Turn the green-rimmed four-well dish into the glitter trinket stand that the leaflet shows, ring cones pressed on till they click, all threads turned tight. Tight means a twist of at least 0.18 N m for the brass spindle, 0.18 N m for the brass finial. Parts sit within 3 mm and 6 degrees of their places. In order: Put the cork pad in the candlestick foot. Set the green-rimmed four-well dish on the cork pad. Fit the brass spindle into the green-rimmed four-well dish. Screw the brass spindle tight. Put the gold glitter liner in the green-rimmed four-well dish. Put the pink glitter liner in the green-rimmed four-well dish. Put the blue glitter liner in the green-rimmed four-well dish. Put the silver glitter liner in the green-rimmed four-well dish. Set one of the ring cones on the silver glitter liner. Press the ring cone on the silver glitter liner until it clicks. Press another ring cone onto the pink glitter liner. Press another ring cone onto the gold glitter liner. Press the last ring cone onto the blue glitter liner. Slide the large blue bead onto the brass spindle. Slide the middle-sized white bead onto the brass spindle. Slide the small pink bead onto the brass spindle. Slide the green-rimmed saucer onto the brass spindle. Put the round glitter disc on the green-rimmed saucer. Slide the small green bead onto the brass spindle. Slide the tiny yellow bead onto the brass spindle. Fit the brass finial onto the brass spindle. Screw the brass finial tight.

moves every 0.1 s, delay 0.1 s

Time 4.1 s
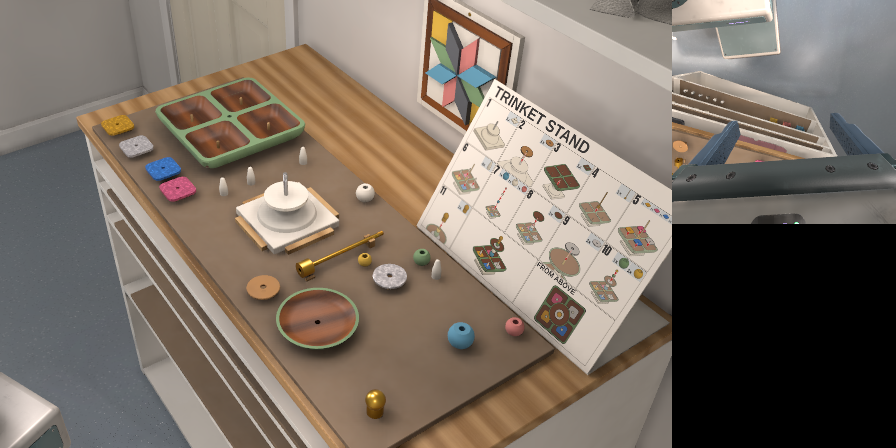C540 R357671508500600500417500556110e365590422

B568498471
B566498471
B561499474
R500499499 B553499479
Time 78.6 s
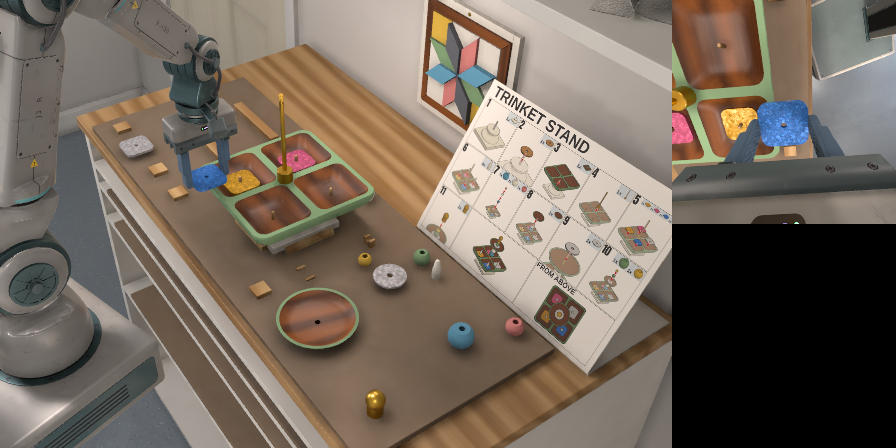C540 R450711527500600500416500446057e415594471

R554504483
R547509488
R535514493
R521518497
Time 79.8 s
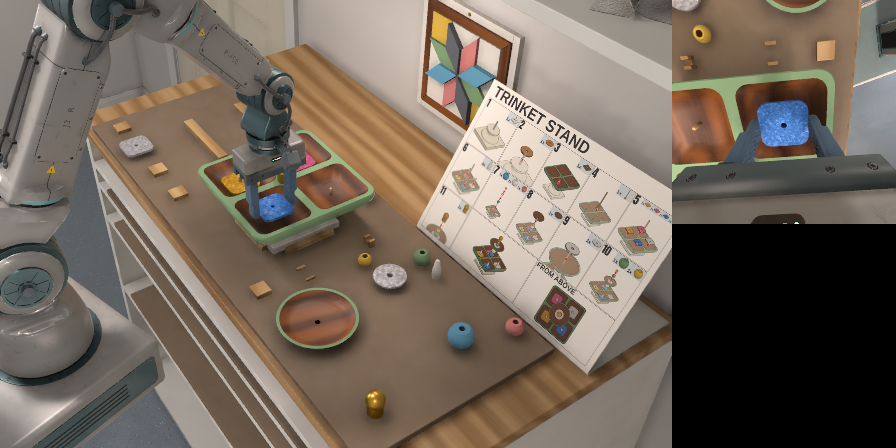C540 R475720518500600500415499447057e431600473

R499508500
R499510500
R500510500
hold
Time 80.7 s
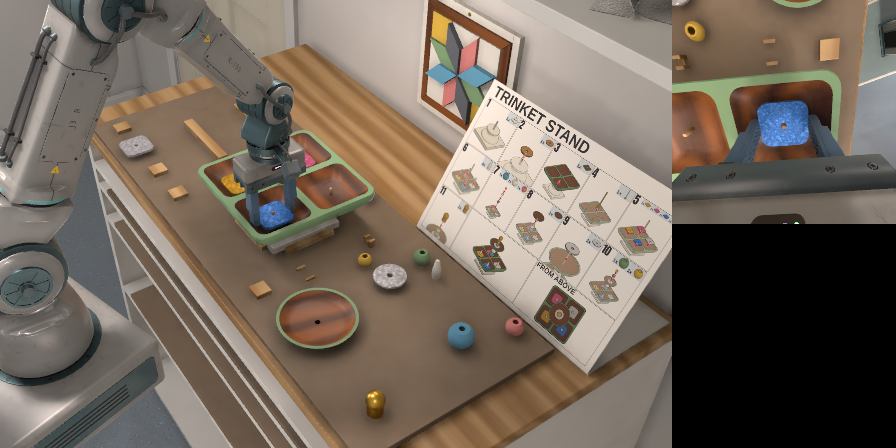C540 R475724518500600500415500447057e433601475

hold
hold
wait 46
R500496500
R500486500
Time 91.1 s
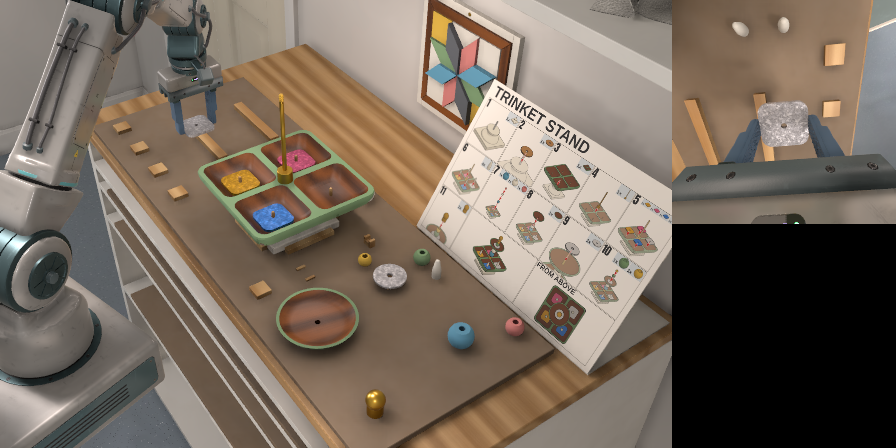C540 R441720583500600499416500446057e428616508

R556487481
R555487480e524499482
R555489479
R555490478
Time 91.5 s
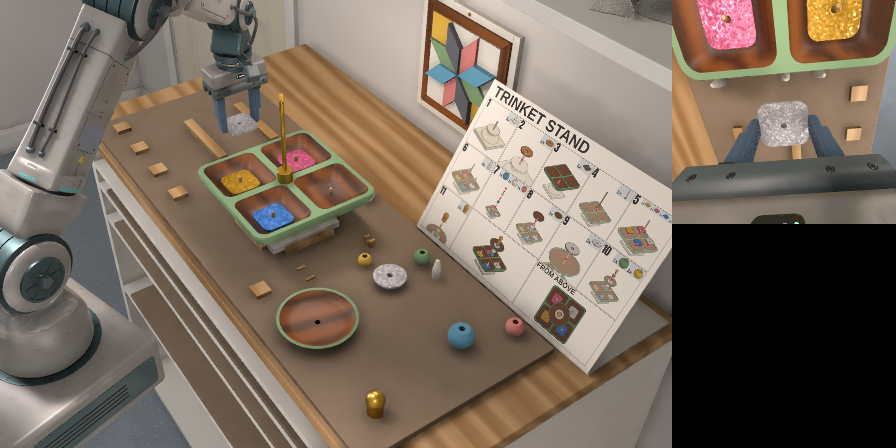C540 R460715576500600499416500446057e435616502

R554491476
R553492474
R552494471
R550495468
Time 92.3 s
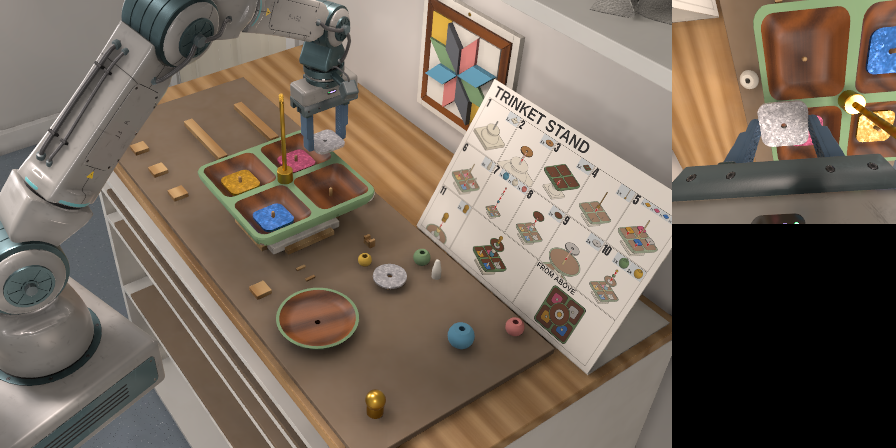C540 R500710551500600499416500446057e450617488

R498512460
R491517471
R492519485
R497518494
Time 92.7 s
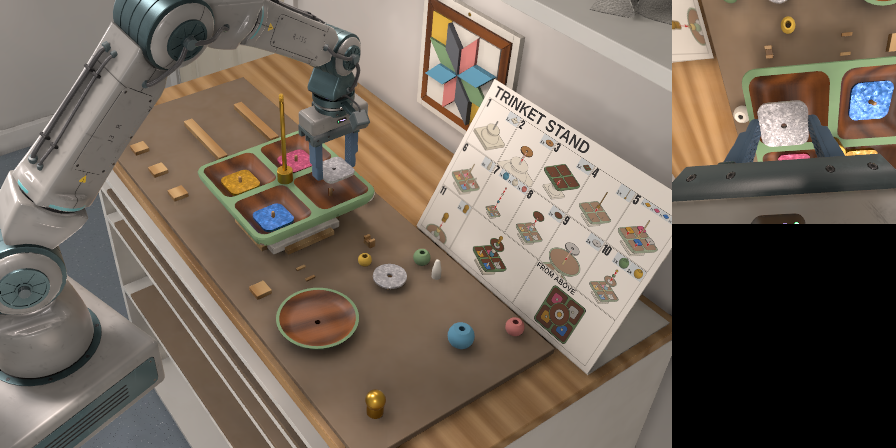C540 R501714535500600500416500446057e449612479

R500512499
hold
hold
hold
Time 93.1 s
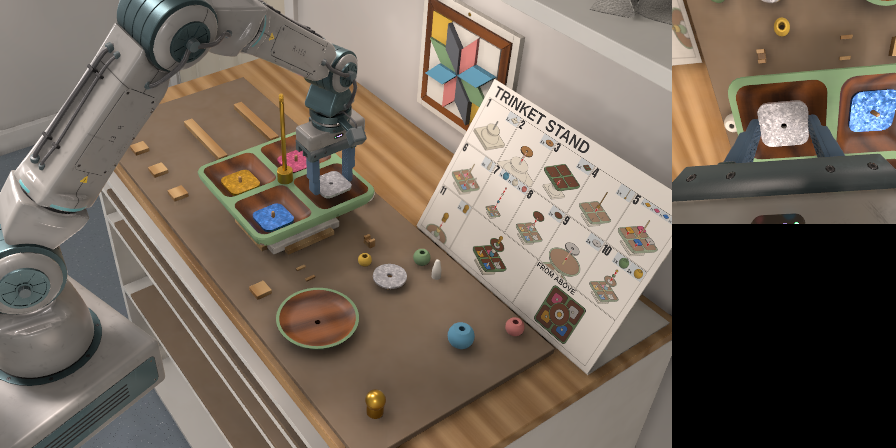C540 R500720534500600499416500446057e450613480

hold
R500501501
R499502501
R500505501
R500508500
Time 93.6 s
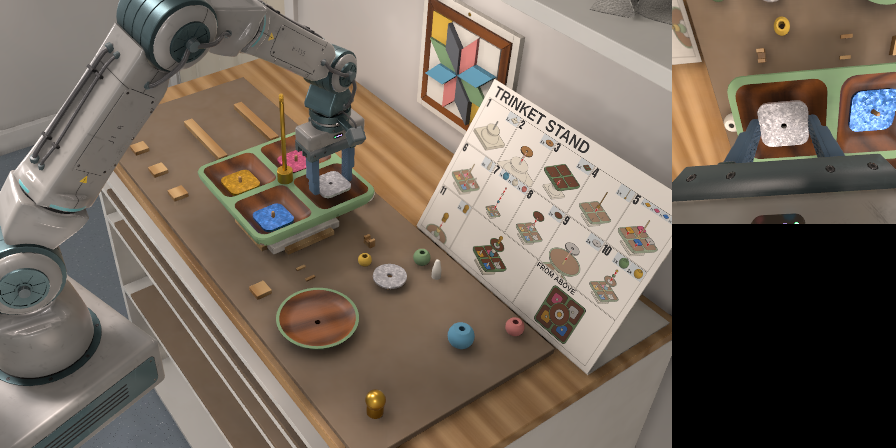C540 R500720534500600499416500446057e450613480

R500510499
R500510499
R500506500
R500503500
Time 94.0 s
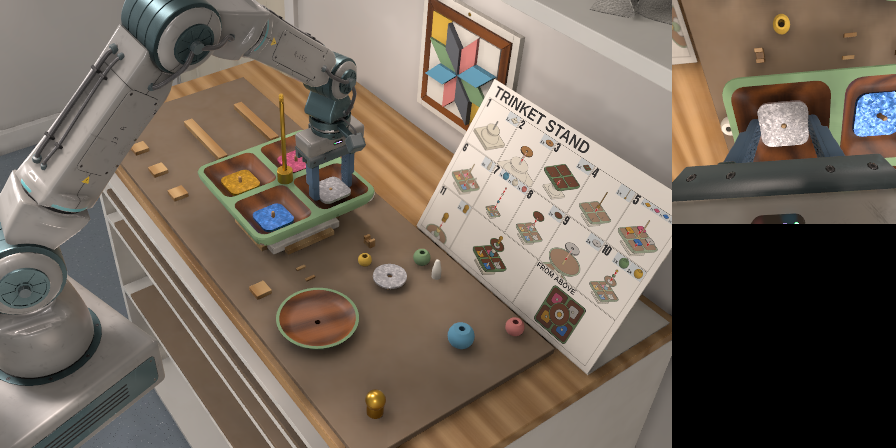C540 R500723534500600499416500446057e451614481

hold
hold
R500500500500500501510
R500500500500500500505
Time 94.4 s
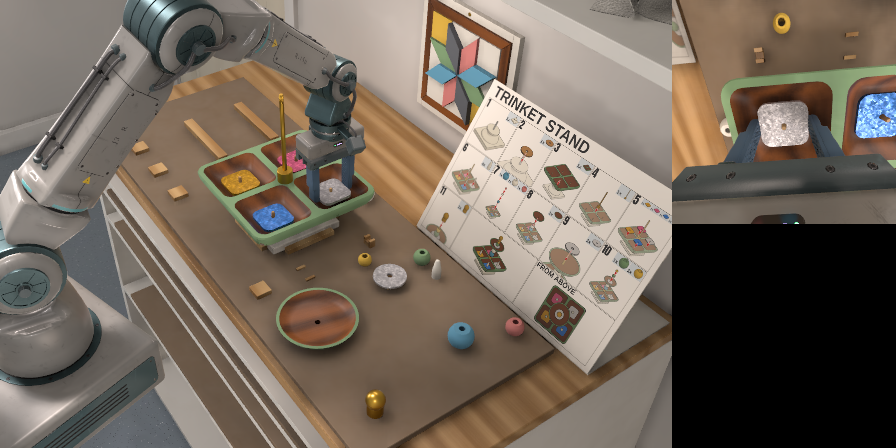C540 R500724534500600499416500446057e452615481

R500499500500500500500
R500492500
R500482499
R503474497500502500500
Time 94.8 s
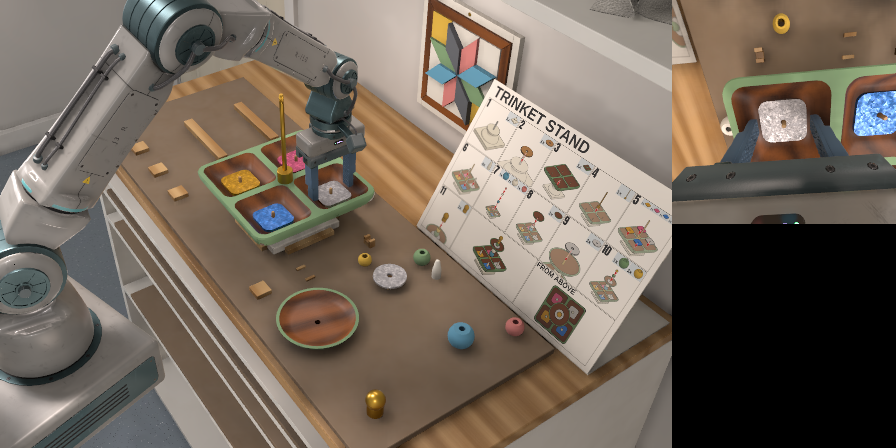C540 R500721534500600499416499446062e451614480

R509473493500504500500
R521480485500506500500
R532489476500507500500
R541500470500509500500
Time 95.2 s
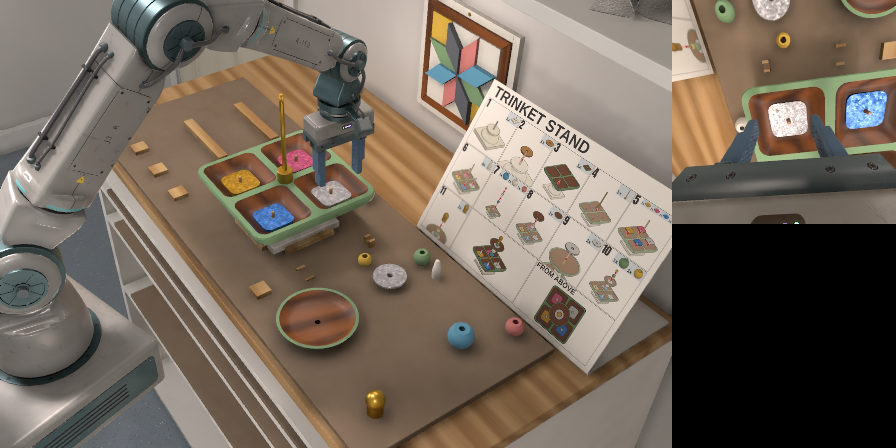C540 R507712528500600499412500452062e450612476

R544509467500510500470
R544517468500510500500
R543521468500510500500
R542524470500510500500
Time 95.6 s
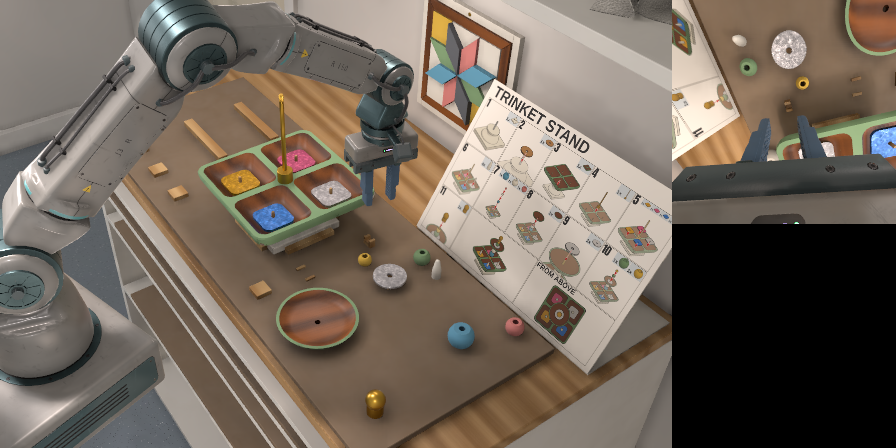C540 R522717517499600499407499463032e457616473

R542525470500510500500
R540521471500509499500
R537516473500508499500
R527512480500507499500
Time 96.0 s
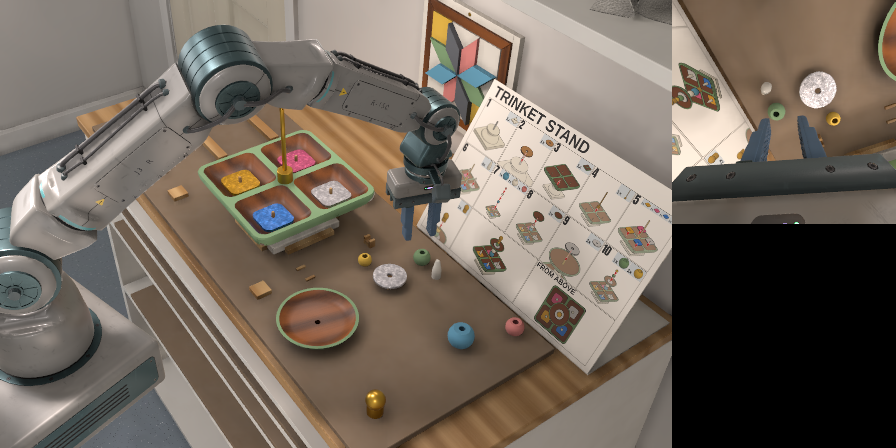C540 R538726505499600499403499476032e467627470

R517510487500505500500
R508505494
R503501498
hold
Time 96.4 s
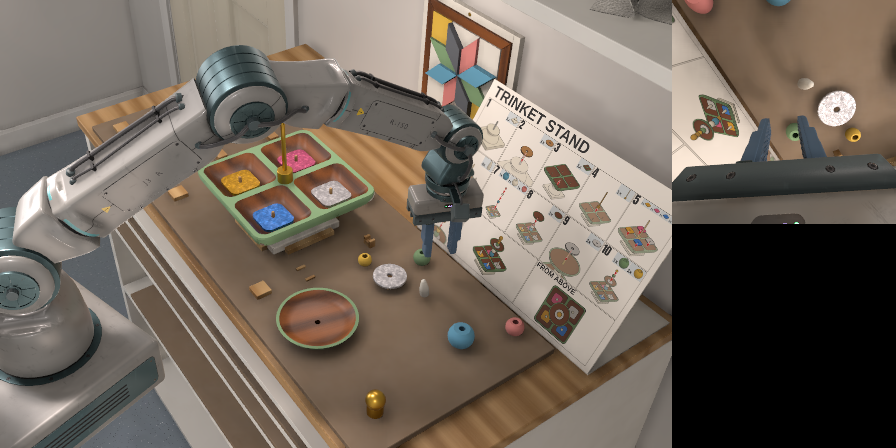C540 R545729500499600500402499481032e472632468

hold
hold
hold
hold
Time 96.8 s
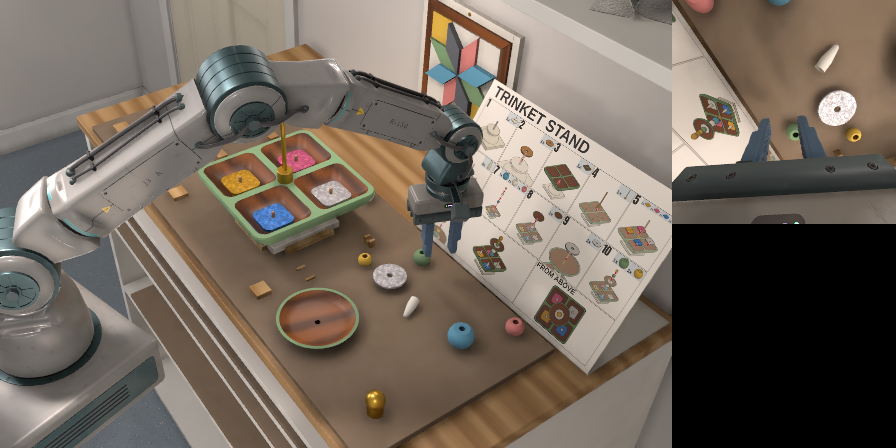C540 R545729500499600499402499481032e472632469

R498498498502502500500
R497496495504505501500
R494496489507509502500
R492499486509511502500
R489502483511513502500
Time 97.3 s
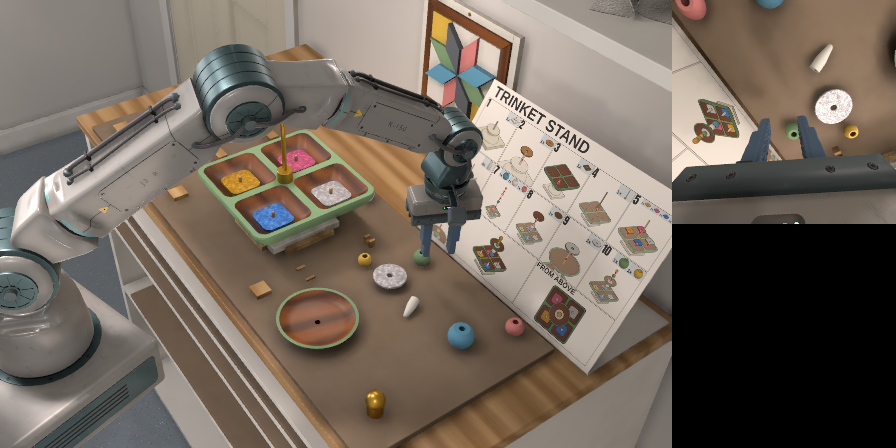C540 R543728498498600504401499487032e471630465

R488502483512514501500
R488502482513515501500
R488502482513515500500
R488502481512514500500
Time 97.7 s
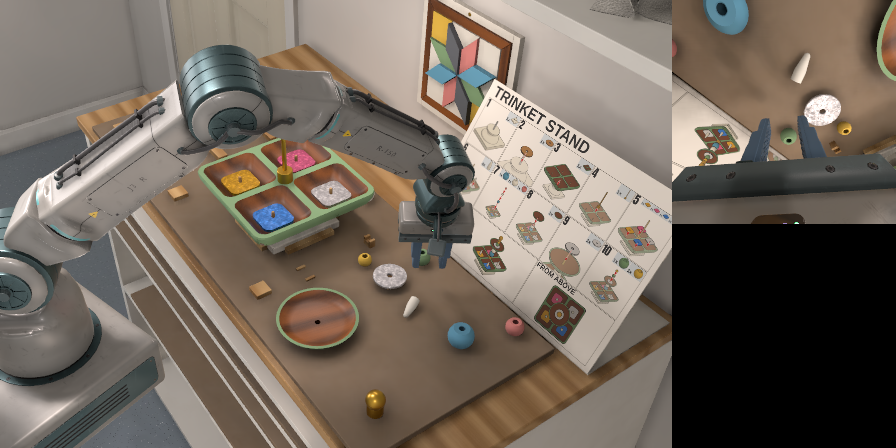C540 R539729492500598521400498506032e469625454

R488501482512514499500
R489500482512514499500
R489499481512515498500
R490498481512514497500
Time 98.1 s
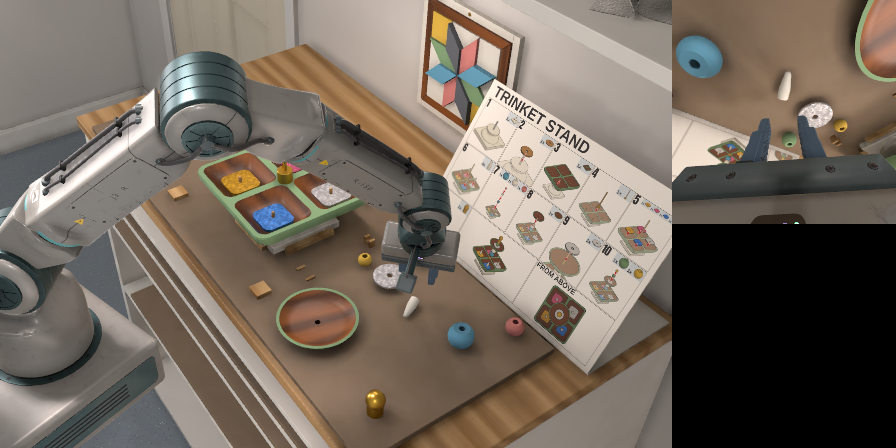C540 R534729485507593536403497526032e464620442

R490497481512514497500
R492497481511513497500
R493498483509512497500
R496500489507509497500
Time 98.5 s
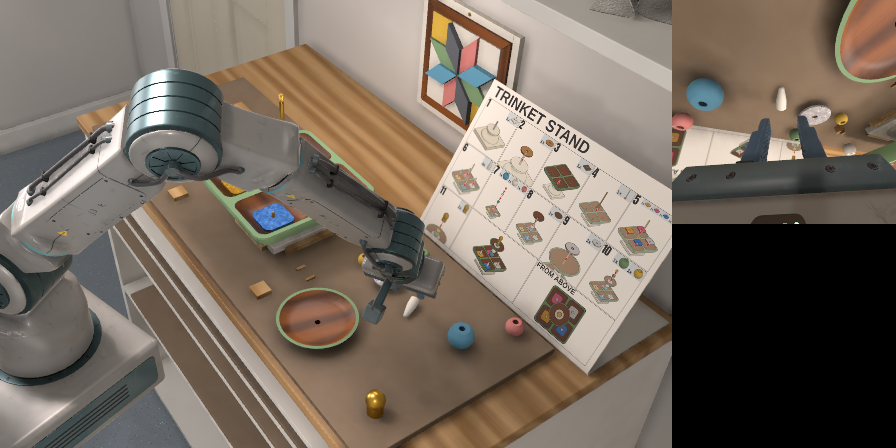C540 R530728477519586548410495543032e458618428

R498502494505506498500
hold
hold
hold
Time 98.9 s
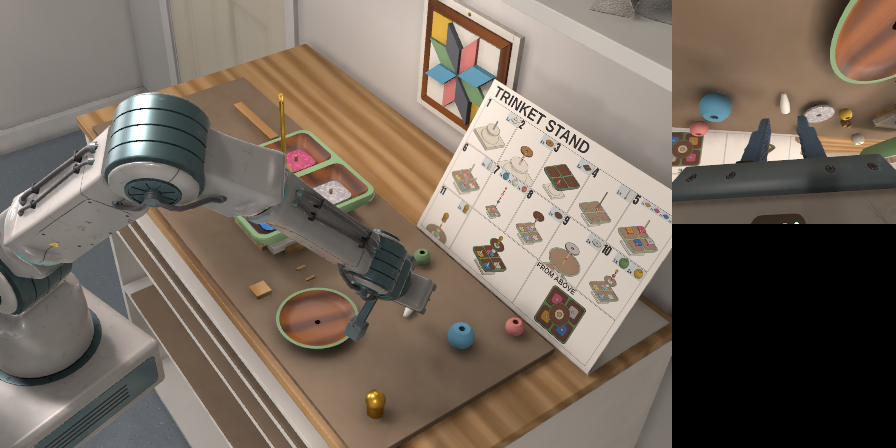C540 R529729474526581552414495551032e456619419

hold
hold
R500507504500500499500
R501514508499500498500
R504521513
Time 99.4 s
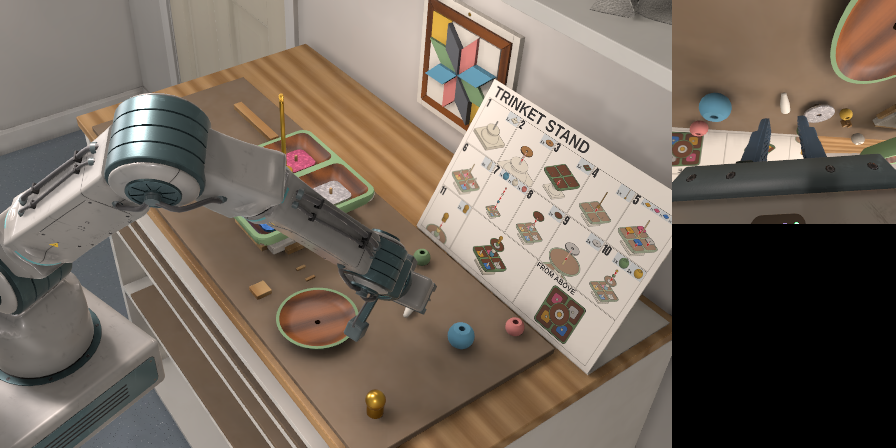C540 R529729474527581552414495551032e456619419

R507523515
R507521514
R505517510
R503511507
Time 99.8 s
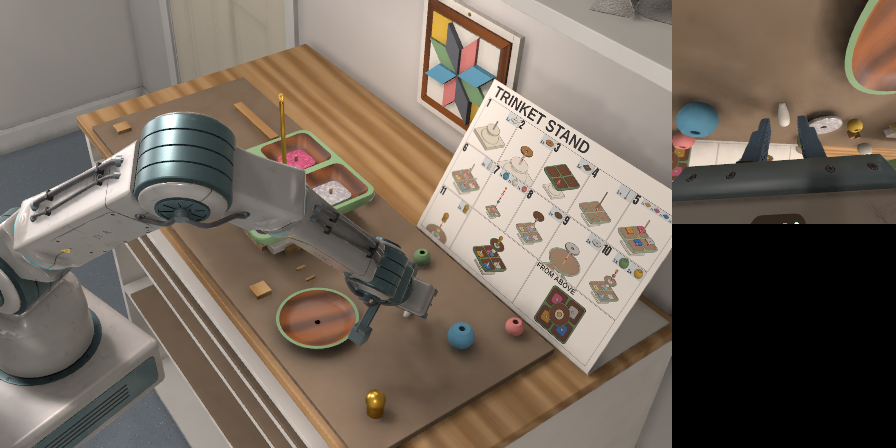C540 R531738480527581551414496551032e463626420

R502508505500500500468
hold
hold
R500500500
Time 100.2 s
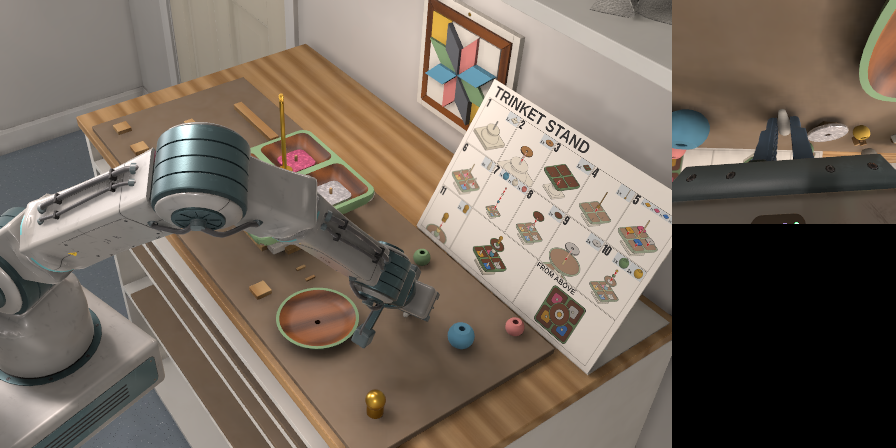C540 R532742482527581551414496551014e466629421

R500499500
R500493500499501501500
R500487500498503502500
R500483502494507504500
R500483504489511507500
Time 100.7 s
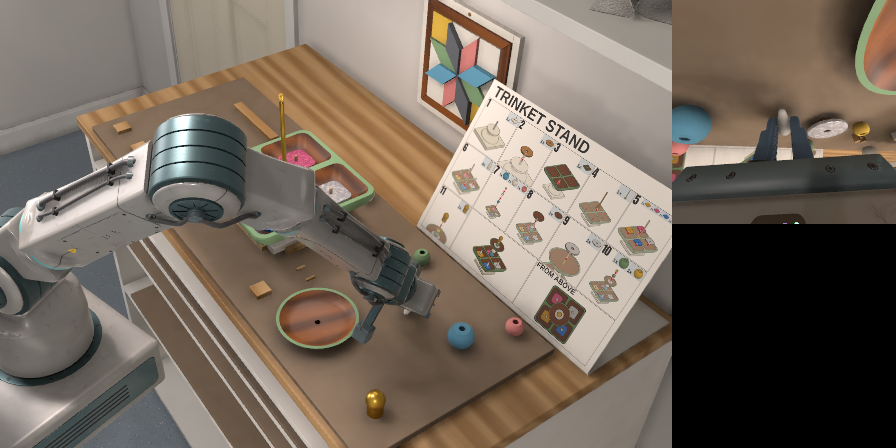C540 R532739482527582550415496553014e464626424

R499480509485516511500e484468577
R498478513484519513500e482476579
R496477516483521515500e482486575
R493478519483522517500
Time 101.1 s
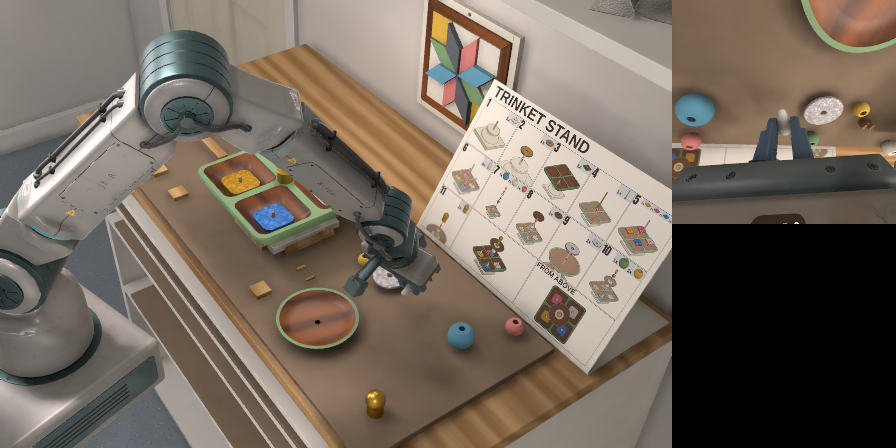C540 R532732484523592530428496569014e459615449

R489480522484523519500
R485482523485524521500
R482484524487523522500
R480485525490523523500
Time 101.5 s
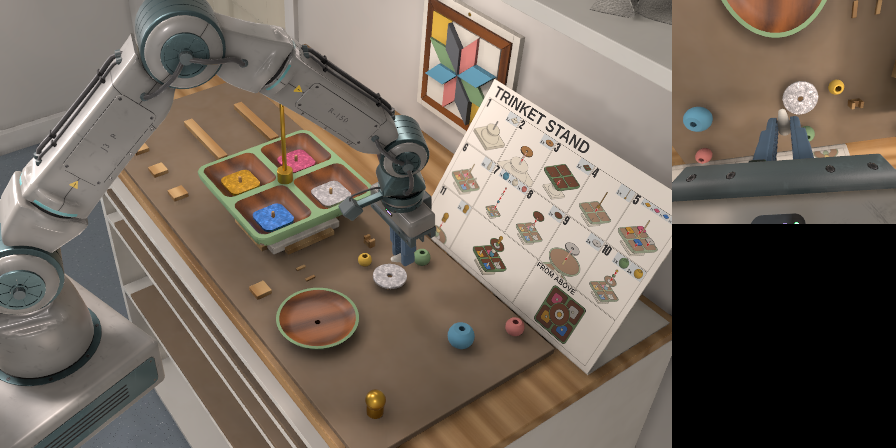C540 R527722494500600503457497590014e456617477

R478486526492523524500
R477487527494523524500
R475488529496522525500
R474488530498522525500
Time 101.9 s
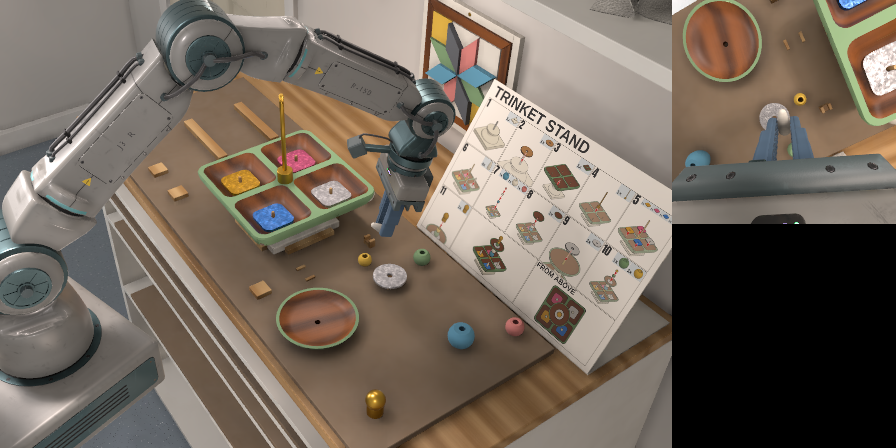C540 R520717503472596497484498599014e460623483

R475489530500523525500
R476490531502523525500
R476492532504523525500
R477493533506522525500
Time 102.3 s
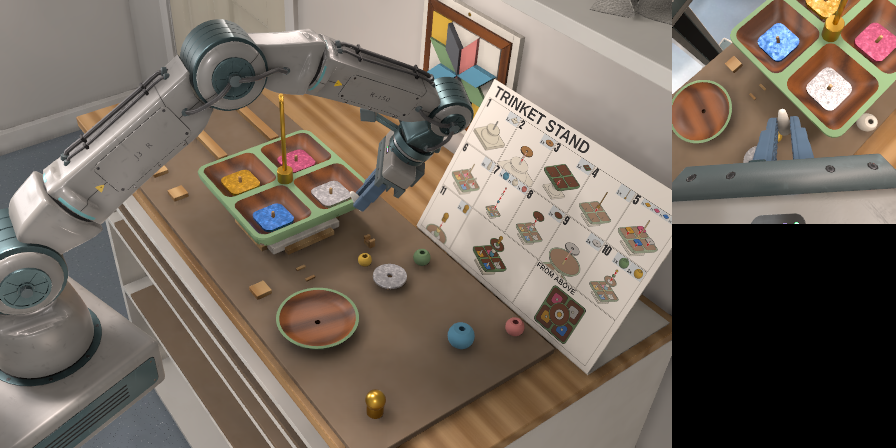C540 R510713516443582510516499599014e466632485

R479496534508522524500
R481499533509522523500
R486505527509520519500
R491509520509517515500
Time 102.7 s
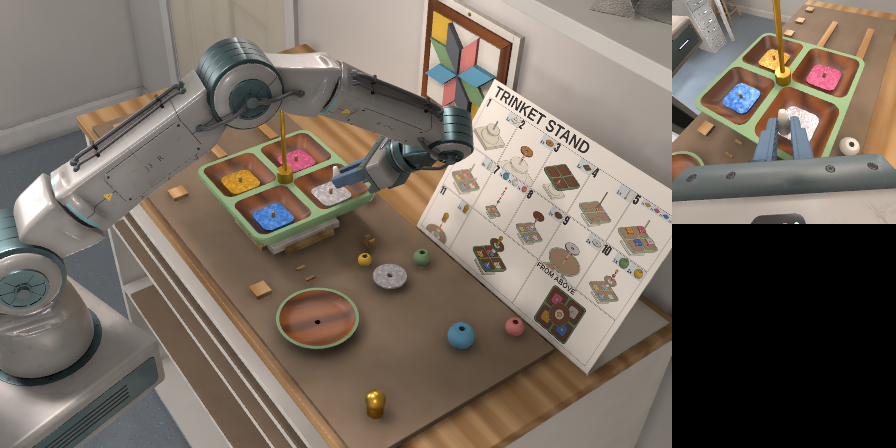C540 R502711529427557537545500589014e471637482

R496514511506511509500
R499515504503506504500
R500511501501502501500
hold
